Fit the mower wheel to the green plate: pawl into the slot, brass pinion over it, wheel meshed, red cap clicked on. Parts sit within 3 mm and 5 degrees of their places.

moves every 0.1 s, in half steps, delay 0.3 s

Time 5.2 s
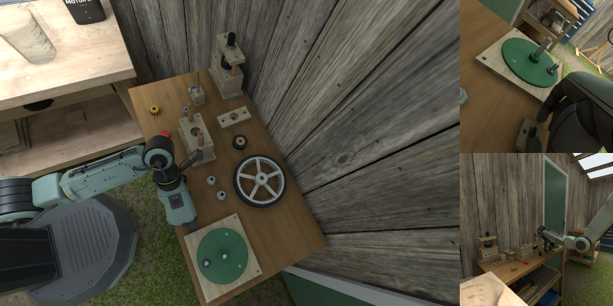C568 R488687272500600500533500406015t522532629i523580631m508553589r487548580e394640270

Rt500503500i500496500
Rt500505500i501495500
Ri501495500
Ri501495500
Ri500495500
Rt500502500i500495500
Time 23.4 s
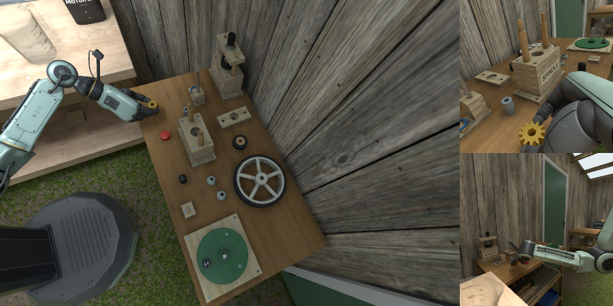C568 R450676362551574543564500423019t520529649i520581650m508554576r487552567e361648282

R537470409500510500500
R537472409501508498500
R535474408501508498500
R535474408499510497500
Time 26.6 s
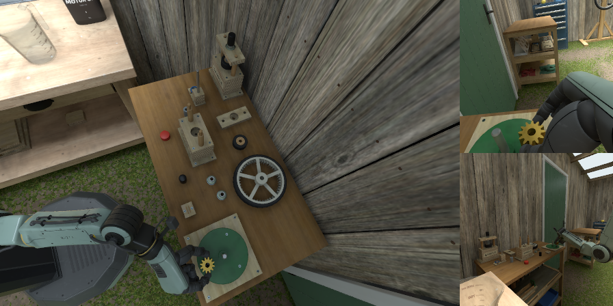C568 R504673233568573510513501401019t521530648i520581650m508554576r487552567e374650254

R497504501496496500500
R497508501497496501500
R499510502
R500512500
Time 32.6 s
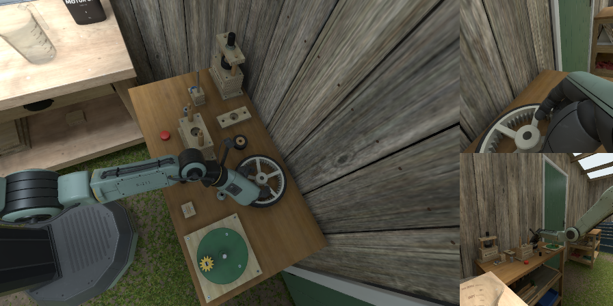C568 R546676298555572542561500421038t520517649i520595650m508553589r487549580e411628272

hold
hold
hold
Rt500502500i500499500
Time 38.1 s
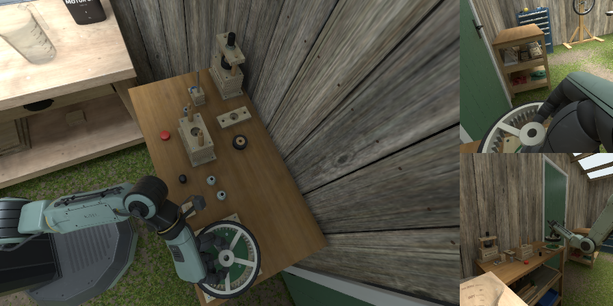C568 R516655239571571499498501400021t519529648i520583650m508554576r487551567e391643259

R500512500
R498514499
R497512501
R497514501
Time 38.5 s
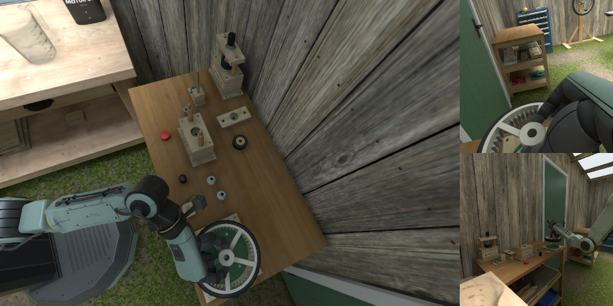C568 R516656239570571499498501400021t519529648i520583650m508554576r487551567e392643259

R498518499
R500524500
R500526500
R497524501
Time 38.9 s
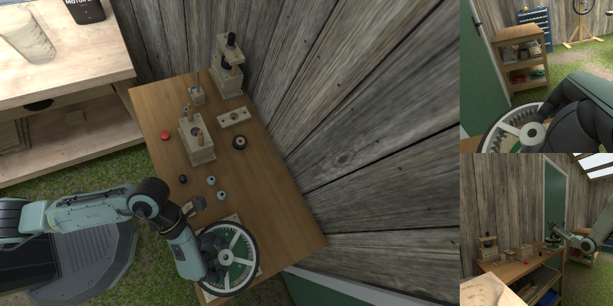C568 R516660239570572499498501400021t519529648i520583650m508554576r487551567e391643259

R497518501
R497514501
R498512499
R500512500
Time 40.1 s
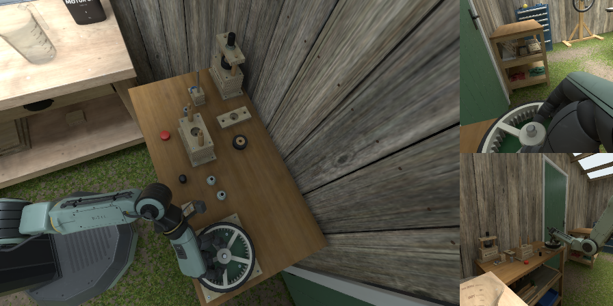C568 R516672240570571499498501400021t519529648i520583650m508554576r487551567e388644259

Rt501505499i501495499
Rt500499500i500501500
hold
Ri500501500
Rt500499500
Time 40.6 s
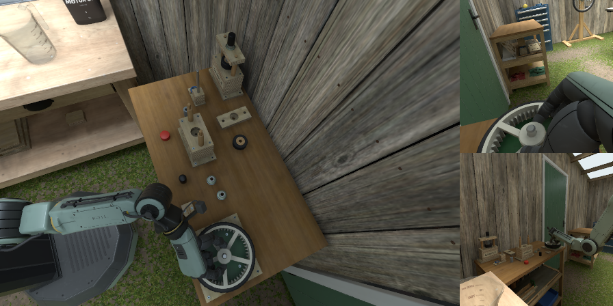C568 R516672239570571499498501400021t519529648i520583650m508554576r487551567e389644259

Rt500497500i500503500
Rt500493500i500507500m500499504r500499504
Rt501491500i500510500m500498508r500498506
Ri500507500m500498509r500499506
Rm499500507r500499507
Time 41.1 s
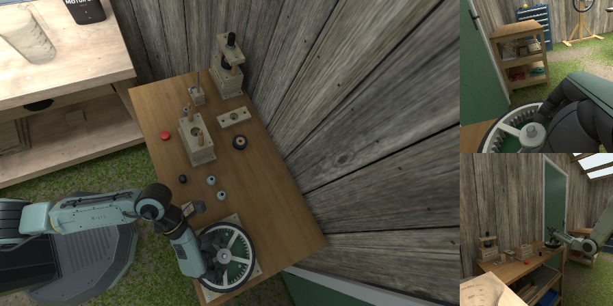C568 R516672239570571499498501400025t519526648i520586650m508554576r487551567e389644259

Rm499501505r500499506
Rm500501504r500499505
hold
Rm500500501
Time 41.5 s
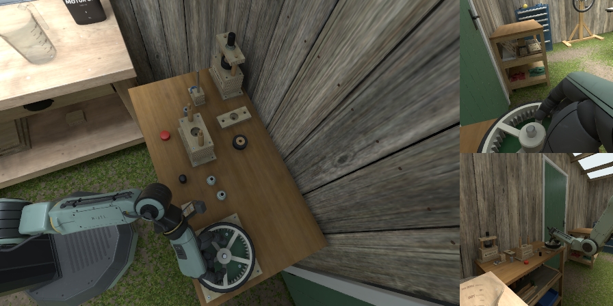C568 R516672239570571499498501400038t520517648i520595650m508552586r487549576e388644259

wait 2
R500484500t500503500i500497500
R499466502
R496448509500496500500t500509499i501491499m500500497r500500498
R486440520500494500500t500502500i500498500m500500501r500500501
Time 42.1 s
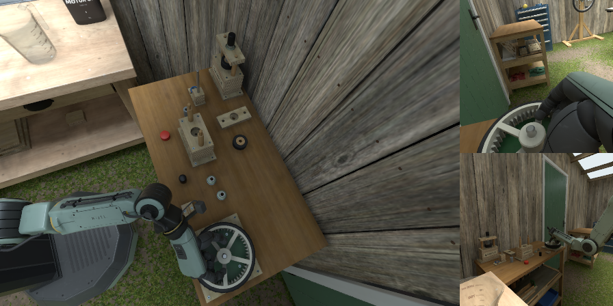C568 R516672239570571499498501400039t520517648i520595650m508553589r487548579e388644259

R472446538500490500500t500504500i500496500m500500501r500500501
R461458556499486502500t499498501i499503501
R449474571499484502500
R445488580500482500500t500498500
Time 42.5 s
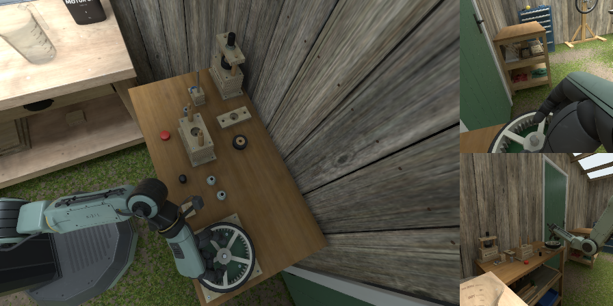C568 R514662242570571501501501400029t520523648i520589649m508552588r487548578e388644259

R443498583500478500500
R442504585500478500500
R443510583499478502500
R445514584499478502500
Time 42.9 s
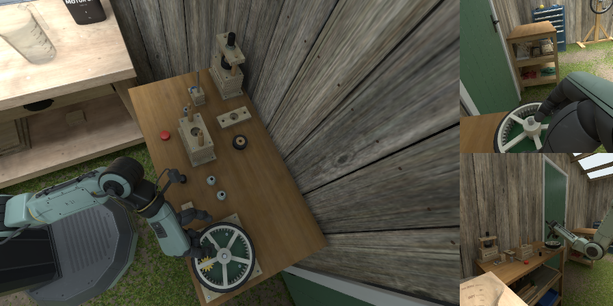C568 R503655257569572509512500401032t519521649i519592650m508552589r487548580e379648261

R445516587502480501500
R444520586502480501500
R445522584499482502500
R445524582499486502500
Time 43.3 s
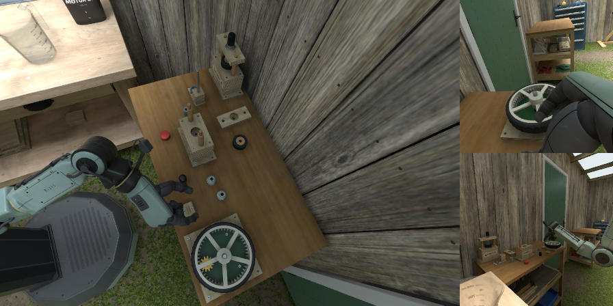C568 R490657276566572519529499404032t519521648i519592651m508552589r487548580e368651262

R445526584502486501500
R445528584502488501500
R445530582501488503500
R445532582499490502500
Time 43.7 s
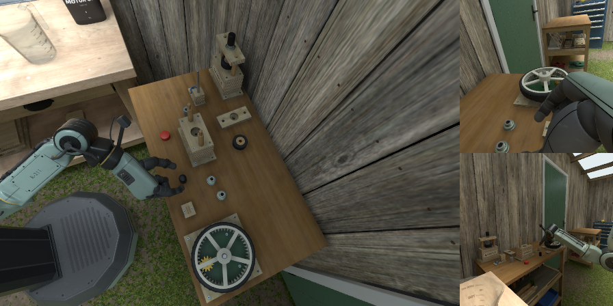C568 R479660293563573526539499408032t519521648i519592651m508552589r487548580e360652262

R445534582500490500500
R448532581502490501500
R453530572501492503500
R462526559499494502500
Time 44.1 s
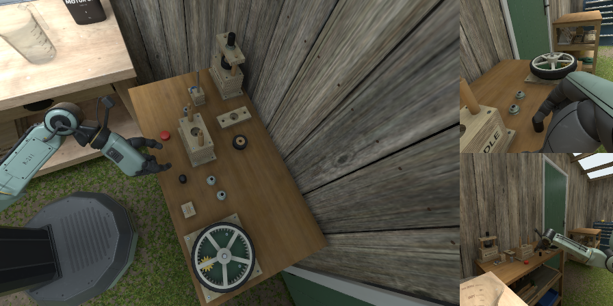C568 R467666311560573532547500412032t519521648i519592651m508552589r487548580e356653262

R475520541501494503500
R487512525
R495506511
R498502504500498500500
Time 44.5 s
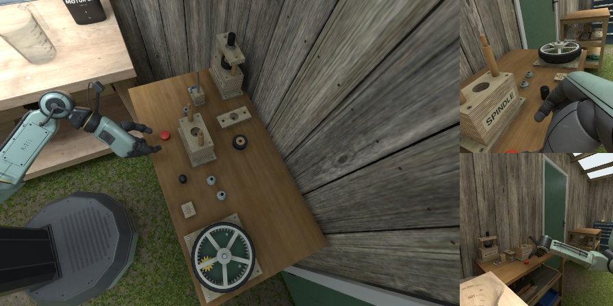C568 R455674330558573535552499415032t519521648i519592651m508552589r487548580e355653265

hold
hold
R507510504
R515520510
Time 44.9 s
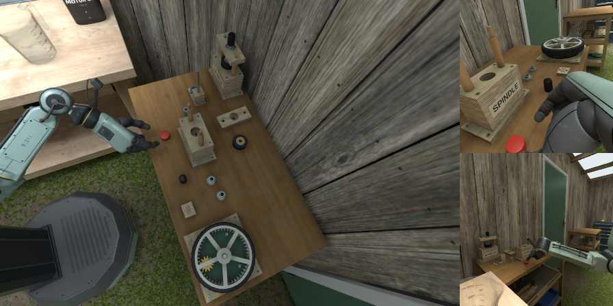C568 R453676333557574536554500416032t519521648i519592651m508552589r487548580e355652266

R521528515
R527532518
R525530517
R519524512
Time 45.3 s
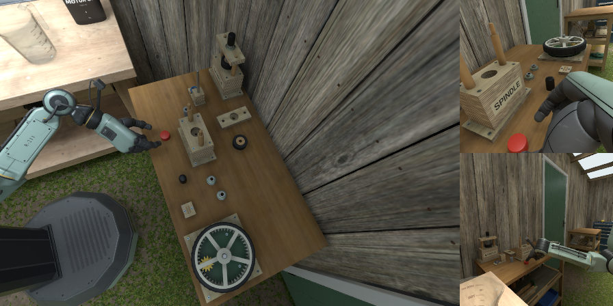C568 R454678334557574537554500416032t519521648i519592651m508552589r487548580e356652267

R513516509
R508512506
R505506503
R502502501
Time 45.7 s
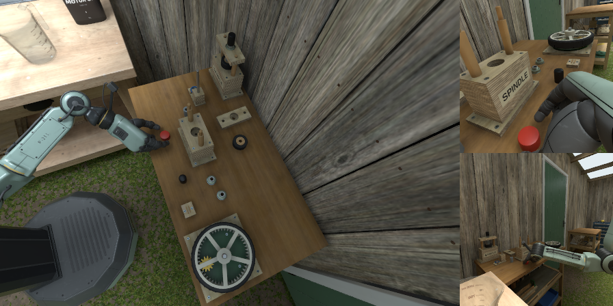C568 R460684338557574536554500416032t519521648i519592651m508552589r487548580e359651271

hold
hold
Rt500502500i500497499
Rt500505500i500493499
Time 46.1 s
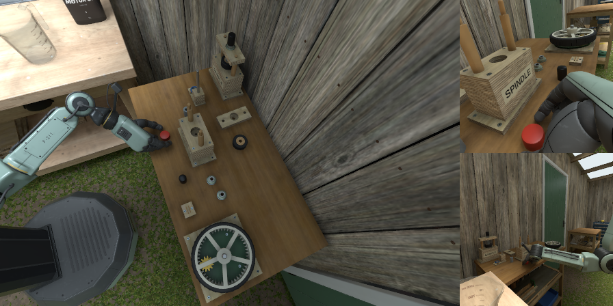C568 R461686339557574537554500416032t519521648i519592651m508552589r487548580e360651272

Ri500494500
Rt500504500i500496500
Rt500503500i500496500
Rt500503500i501495500
Rt500503500
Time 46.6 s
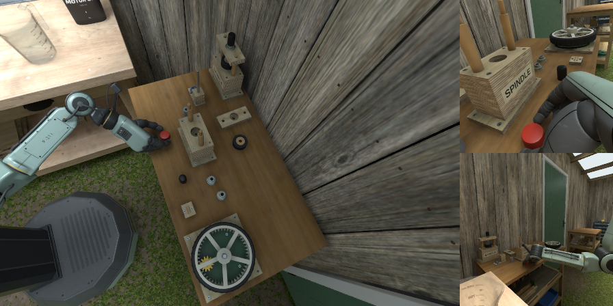C568 R461686339557574537554500416025t520525648i520586650m508552589r487548580e360651272

Rt500503500i500495500
Rt500504500i500495500
Rt499500500i500499500
Rt501512497i502487496m500500498r500500498
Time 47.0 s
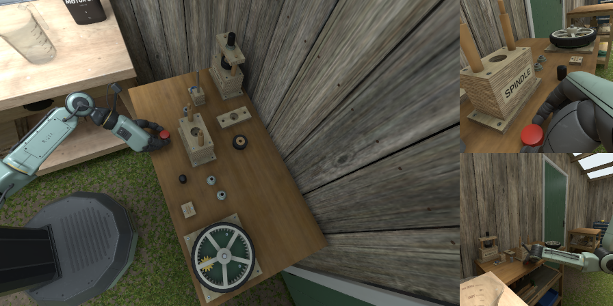C568 R461686339557574537554500416020t520528648i521582650m508552589r487548580e360651272

Rt502526492i504475491m500500496r500500496
R500498500t503535488i505467487
R500490500i505469488m500500496r500500496
R500480500i506468488m500500496r500500497
R500472500m500500496r500500497
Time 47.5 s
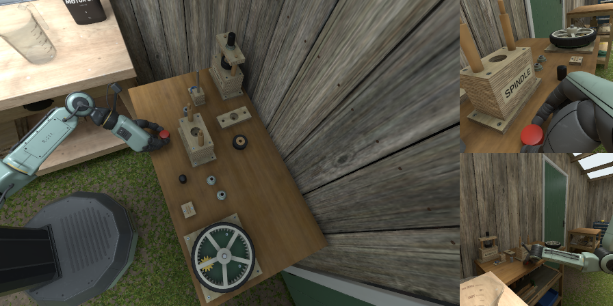C568 R461686339557574537554500416017t520530648i521579649m508553587r487549578e360651272

R500470500m500500496r500501497
R500476500t507533489i499468487m500500496r500501497
R500486500
R500494500t511533489i498468486m500500497r500501497
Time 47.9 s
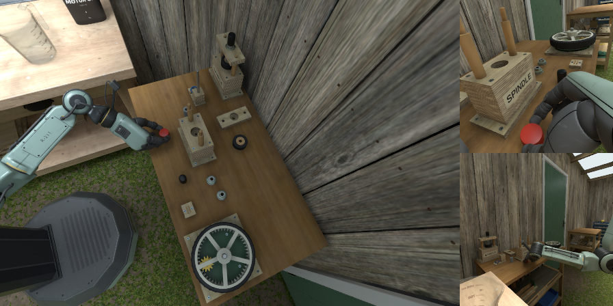C568 R461682339557574537554500416015t517532648i527578650m508553582r487549573e360651272

hold
Rt510534488m500501498r500501498
hold
R501498498
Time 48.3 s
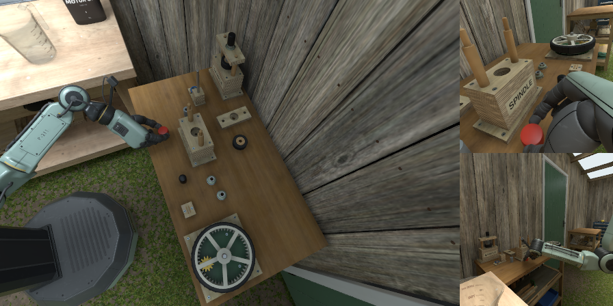C568 R461679339557574537554500416015t517531648i526578650m508553578r487550570e360651272

R503492495500502500500
R507486486502504501500t508534488r500501499
R515480465502506501500
R523476445501508503500t509534488i498467486
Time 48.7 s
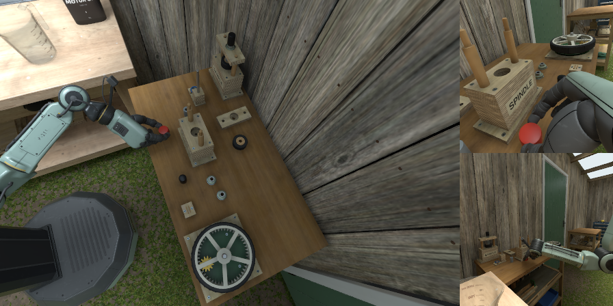C568 R461679339557574537554500416016t520531648i528578650m508554576r487551568e360651272

R530470426501510503500
R537468413501512503500
R542468407502512501500
R544468408500512500500
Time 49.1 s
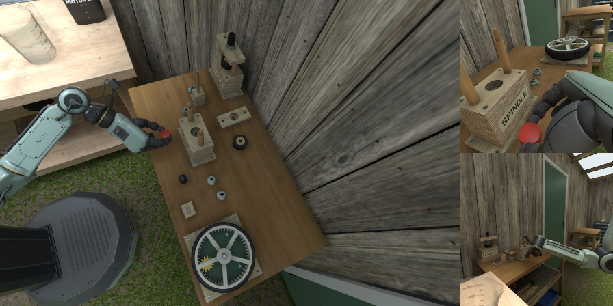C568 R464674331558574535550502414016t522531648i528578650m508554576r487552567e360651270

R546468409499514502500
R547470410501514503500
R547472410502514501500
R547474410502516501500t507535488
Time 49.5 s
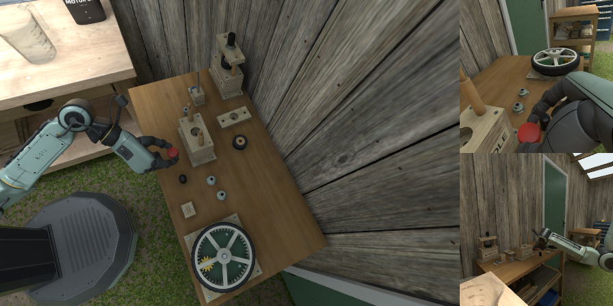C568 R473667311559574531543503410016t524530648i529578650m508554576r487552567e361652266

R550476409502516501500
R554478411501516503500
R555482413501518503500
R555488411502520501500
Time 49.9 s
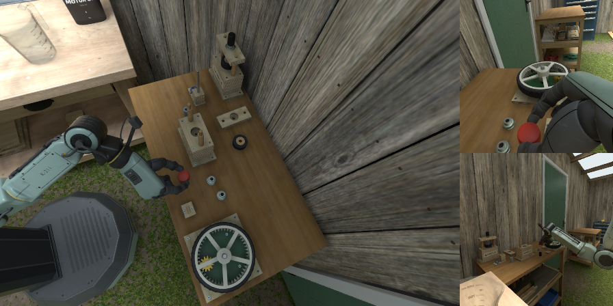C568 R484661290561575526533506406016t525530648i529578650m508554576r487552567e367651264

R557496412504522502500
R559500413504522502500
R559508413504522502500
R555516416504524502500
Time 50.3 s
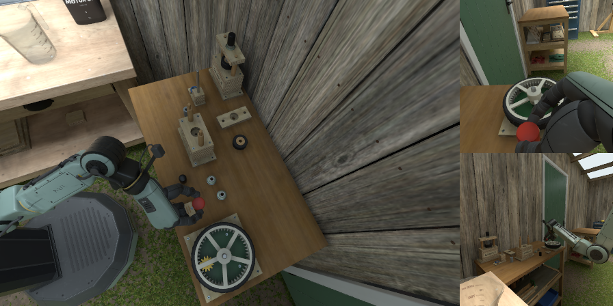C568 R496657270562576519520508402016t528530649i529578650m508554576r487552567e377649263

R547522425504522500500
R538524438504518500500
R523518458502514501500
R512512477500510500500
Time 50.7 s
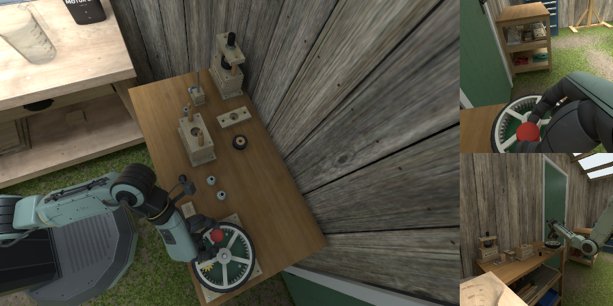C568 R509659250563577511503512401016t528530649i529578650m508554576r487552567e389644260

R504506491
hold
hold
R499502502496500503500
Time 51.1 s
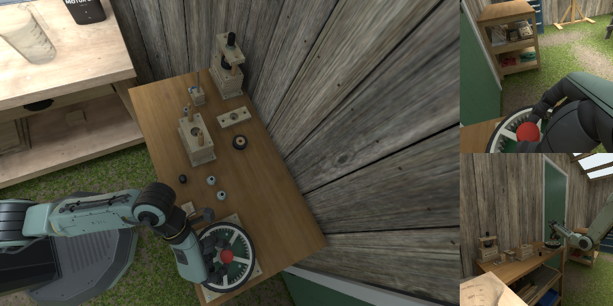C568 R515663239564577506493514401016t528530649i529578650m508554576r487552567e395641258

R498504504491500504500
R496504504486500506500
R496506504485500508500
R496506503488500505500
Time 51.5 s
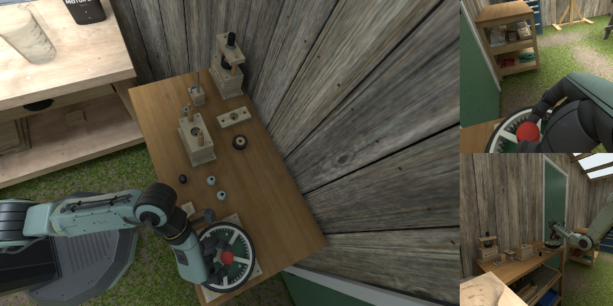C568 R515663239563577505492513401016t528530649i529578650m508554576r487552567e396641258

R499508502494500504500
R500510500
R500512500
R500516500
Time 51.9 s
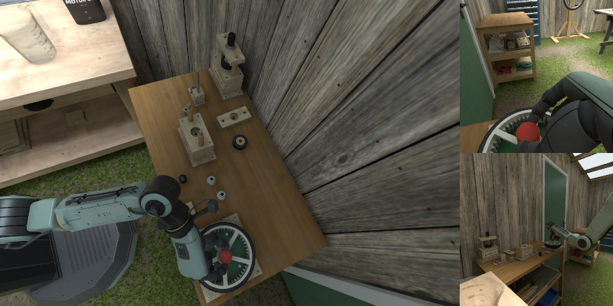C568 R514665239560580498492504400016t528530649i529578650m508554576r487552567e396640260

R500518500
R500518500
R499524502
R500530500
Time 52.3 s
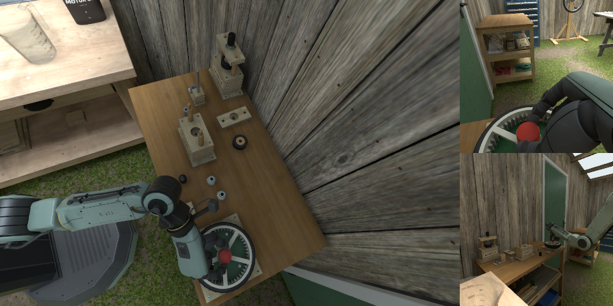C568 R514667239559581496492502400016t528531649i529578650m508554576r487552567e396640260

R500534500
R502532501t494534488i497468487
hold
R502532501
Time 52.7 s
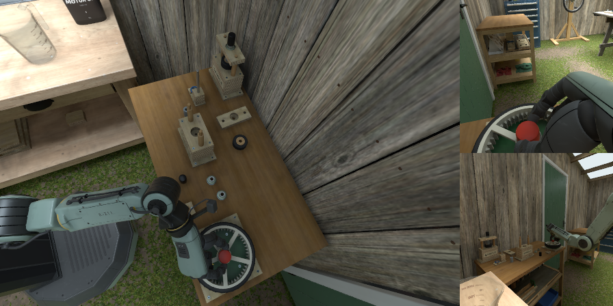C568 R514669239560580496492501400016t530531648i529578650m508554576r487552567e396641260

hold
R500530500
R500520500
R500508500
R500500500
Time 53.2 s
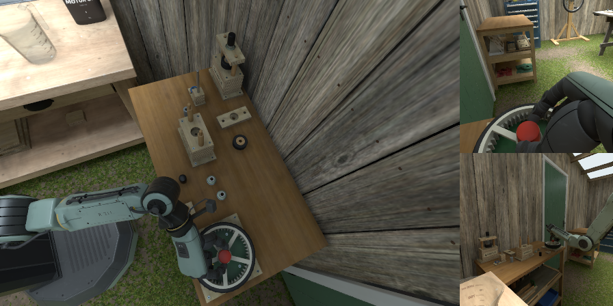C568 R514669239561579496491502400016t528531648i529578650m508554576r487552567e395641260

R499494502
R497494501
hold
hold
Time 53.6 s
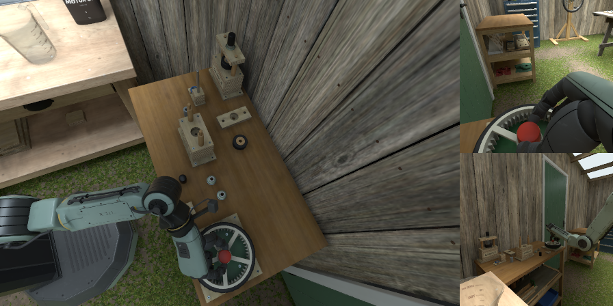C568 R515668239560580496491502400016t526531648i528578650m508554576r487552567e396641260

R497496501t499518495i498482494
Rt501500500i500499500
Rt500499500i501500500
Ri501500500
Rt499500500i501500500
Ri500500499
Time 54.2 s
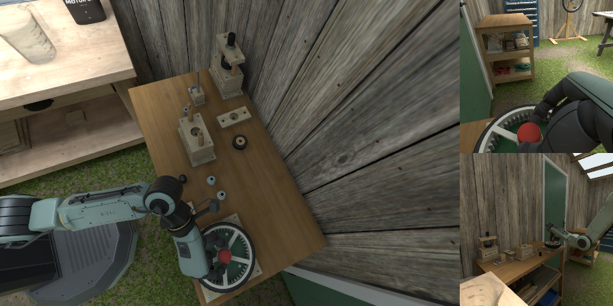C568 R515668239559581496491502400018t525530649i526579650m508554576r487552567e397640260

Rt500495500i500504500m500500501r500500501
Rt497493500i497509500m500499506r500498506
Rt496492500i495511500m500500507r500497508
R500500500t496496500i495507500m500500507r500497508
Ri495502500m500500507r500499506
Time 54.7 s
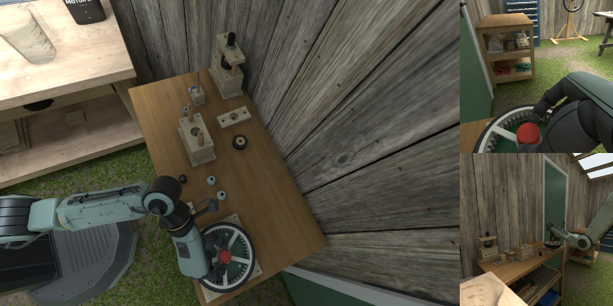C568 R514668239559581496492502400022t525527649i528582650m508554576r487552567e396640260

Rt498500500m500499506r500500504
R500490500
R500474500
R496458500m500500501r500500501
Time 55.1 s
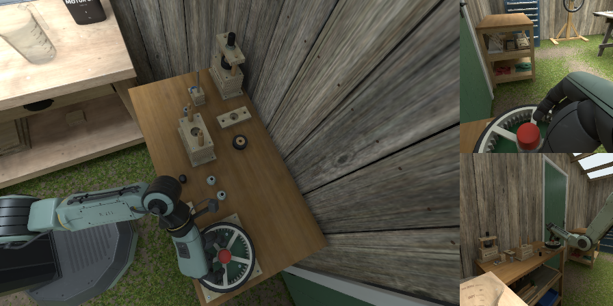C568 R514668239559581496492502400033t521520649i522592651m508553585r487548577e396640260

R490446502
R481434502
R472422502
R466420501
